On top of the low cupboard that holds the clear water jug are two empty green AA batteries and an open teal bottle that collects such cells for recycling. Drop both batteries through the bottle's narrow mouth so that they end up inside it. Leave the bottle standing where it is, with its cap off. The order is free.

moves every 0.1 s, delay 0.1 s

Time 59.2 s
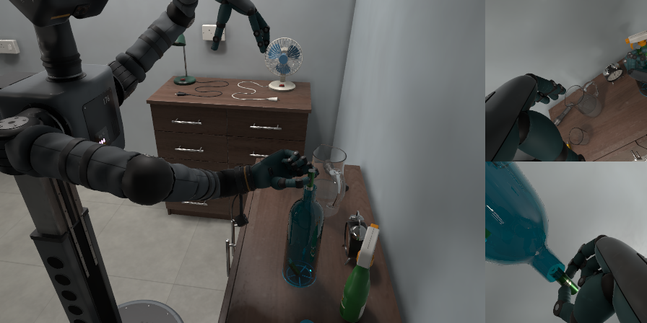C531 R537595398574467441563501578003t518533606i518558607m506544566r490542558l479541553e459571360 L496540456499600500401499515096t515512623i521394624m504394625r487393622l472396602e452529512

Rt500501500i500499500r500500501
Rt500499500i500501500m500500499r500500499
Rt500499500m500500499r500500499
Rt500498500i500502499
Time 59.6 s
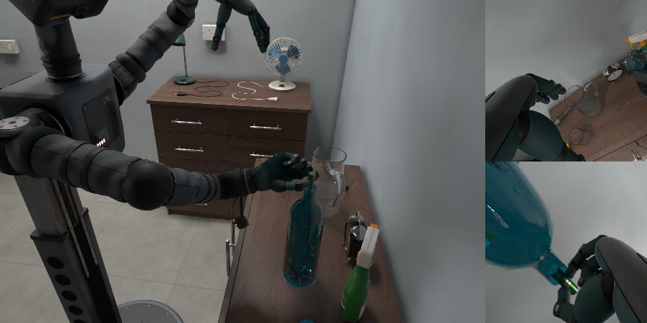C531 R537595398574467441563501578004t518532607i518560608m506544566r490542559l479541553e459572360 L496540456499600500401499515096t515512623i521394624m504394625r487393622l472396602e452529512

Rt500497501i500503500
Rt500494501i499507500m500500502r500500501l500500501
Rt500495499i499507500m500499505r500499504l500498503
Rm500500506r500499504l500499504
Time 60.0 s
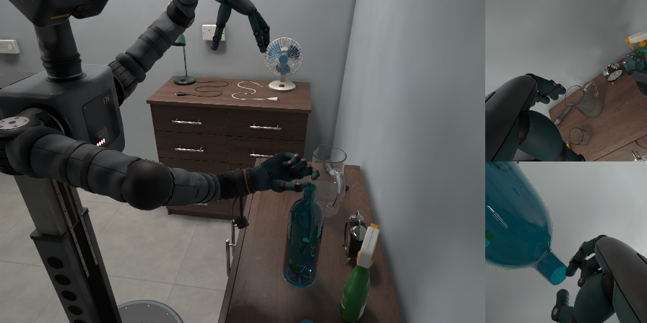C531 R537595398574467441563501578013t518527607i517566607m506544568r490542560l478541554e459572359 L496540456499600500401499515096t515512623i521394624m504394625r487393622l472396602e452529512

Rm500500505r500499504l500500503
Rm500500504r500499503l500500502
Rr500499503
Rl500500501
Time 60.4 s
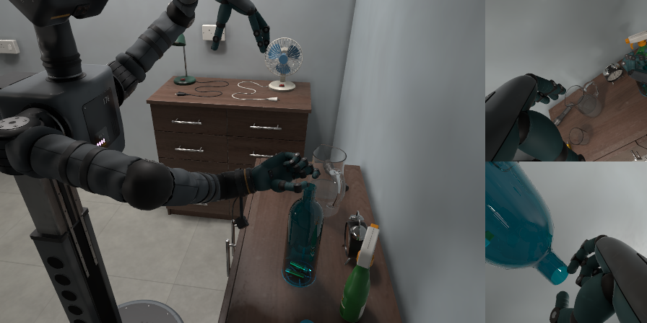C531 R537595398574467441563501578015t518526606i517568607m506543573r490540564l478540558e459572360 L496540456499600500401499515096t515512623i521394624m504394625r487393622l472396602e452529512

Rl501500501
hold
R498499500t499497500i499503500
R495492502t499492500i499509500l500499501
R492483504t498492501
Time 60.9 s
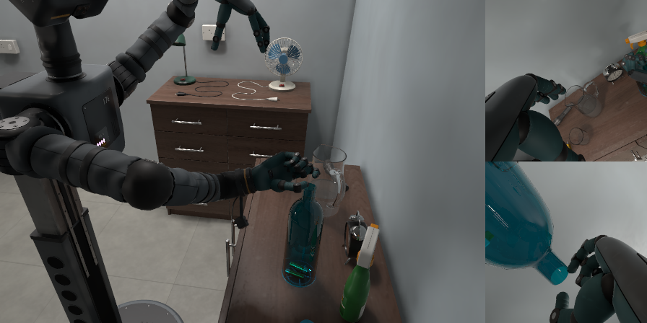C531 R537595398574467441563501578018t517524606i517570607m506543574r490540566l479540559e459572360 L496540456499600500401499515096t515512623i521394624m504394625r487393622l472396602e452529512

R490472505t499494501
R489465507
R490463506t500499500e498477497
R492464504e498477499
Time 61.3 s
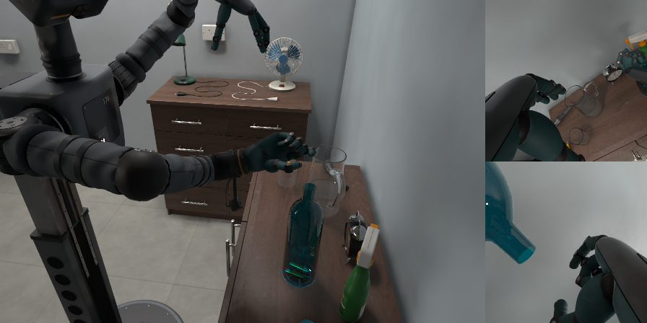C531 R533582401574467441563501578029t516516607i516577607m506543574r490540566l479539560e458565358 L496540456499600500401499515096t515512623i521394624m504394625r487393622l472396602e452529512

R494470502
R496478501
R498489500
hold
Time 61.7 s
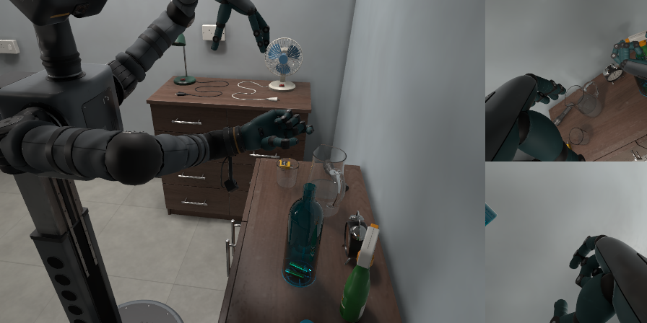C531 R531571402574467441563501578029t516516607i516577607m506543574r490540566l479539560e457557356 L496540456499600500401499515096t515512623i521394624m504394625r487393622l472396602e452529512

hold
hold
hold
hold
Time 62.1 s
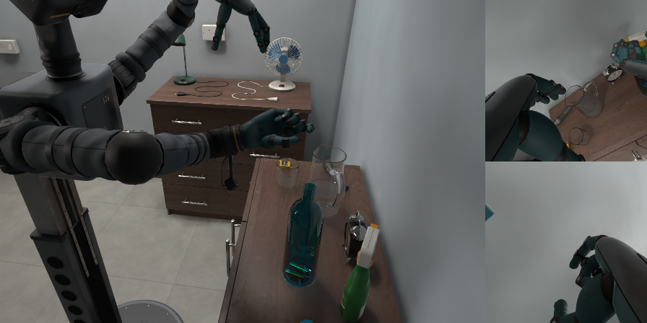C531 R531571402574467441563501578029t516516607i516577607m506543574r490540566l479539560e457557356 L496540456499600500401499515096t515512623i521394624m504394625r487393622l472396602e452529512

R498499499
hold
hold
hold
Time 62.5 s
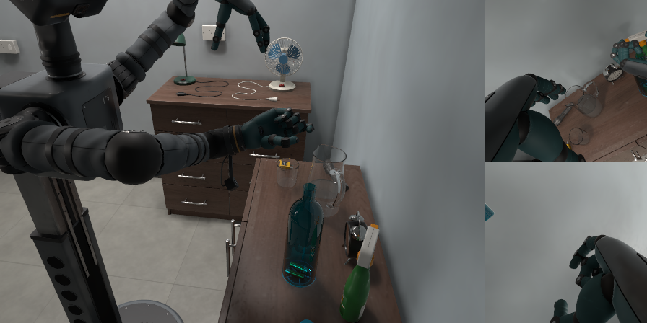C531 R531571402574467441563501578029t516516607i516577607m506543574r490540566l479539560e457557356 L496540456499600500401499515096t515512623i521394624m504394625r487393622l472396602e452529512

done
